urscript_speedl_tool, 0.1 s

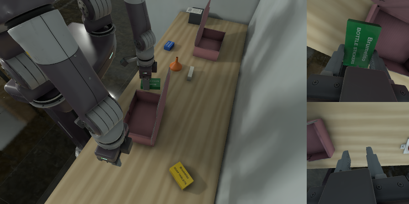R -99 503 180, 0 100 0, -26 0 -96, 36. L -27 584 550, 1 100 0, -5 0 -100, 54. Base. Camera 714, 0 80 60, 100 0 0

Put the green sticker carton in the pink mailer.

speedl(in_tool([0.000, 0.000, 0.000, 0.00, 0.00, 0.00]), a=5) # right
rq_move(157) # right
speedl(in_tool([-0.011, 0.202, 0.023, -0.01, -0.01, 0.61]), a=5) # left
rq_move(114) # left
set_base([0.000, 0.000, 0.00])
